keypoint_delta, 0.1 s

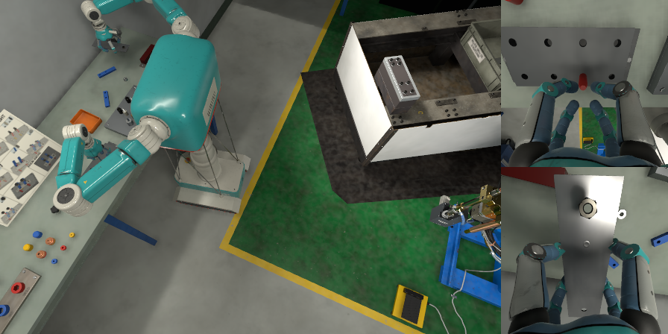R -736 1159 1185, 1 100 0, -84 1 -55, 52, tips 0 -34 122, 34 0 122, 0 31 122, -31 0 122. L -687 1202 575, 1 100 1, -37 -1 93, 28, tips 0 21 123, 20 0 123, 0 -20 123, -20 0 123. Base. Camera 1298, -1 92 40, 100 1 0

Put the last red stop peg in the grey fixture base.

R500500500488499492512499508t500505499i494497499m503498499r501497500 L500502500498500505501500496t500499500i500500500m500500500r500500500
